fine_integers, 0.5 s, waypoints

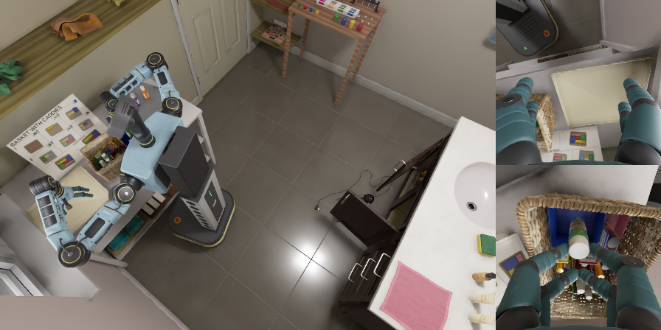R 411 -143 944, 6 17 -98, -93 36 0, 19, tips 18 -17 130, 19 18 131, -19 6 127, -19 -6 127. L 346 315 1022, 4 -3 -100, 50 87 0, 112, tips 19 66 131, 19 -66 131, -19 -66 131, -19 66 131. Base. Camera -587 424 2210, 17 -41 -90, -94 -33 -3
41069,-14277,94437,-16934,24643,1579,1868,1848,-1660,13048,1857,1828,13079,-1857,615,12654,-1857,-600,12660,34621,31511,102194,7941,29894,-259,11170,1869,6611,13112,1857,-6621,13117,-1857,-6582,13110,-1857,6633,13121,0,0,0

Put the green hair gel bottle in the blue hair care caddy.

41005,-14363,88860,-17016,24577,1553,369,1848,-1364,12952,1857,1225,12877,-1857,415,12554,-1857,-399,12560,34603,31461,102214,7941,29896,-252,11170,1867,6607,13115,1857,-6575,13116,-1857,-6575,13116,-1857,6624,13128,12,13,1
